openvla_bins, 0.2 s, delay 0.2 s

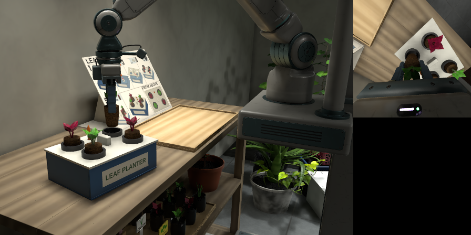R -181 -31 941, -1 96 28, 27 28 -92, 39. Base. Camera 404, 1 -96 -28

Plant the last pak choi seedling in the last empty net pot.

128 143 131 128 128 128 88 128 128 128
